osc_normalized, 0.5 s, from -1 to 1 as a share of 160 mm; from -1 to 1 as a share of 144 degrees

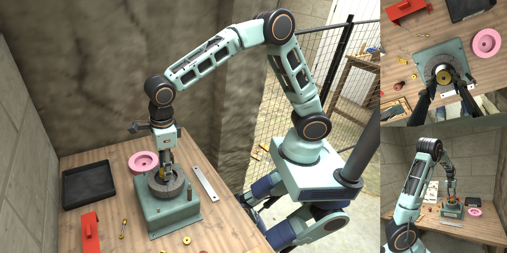R 531 116 985, 1 0 -100, 29 -96 0, 39. Base. Camera 474 648 1527, -3 -82 -58, -100 4 0

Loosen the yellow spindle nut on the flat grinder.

[0.006, 0.000, 0.000, -0.002, -0.001, 0.002, 0.28, 0.000, 0.000, 0.000]
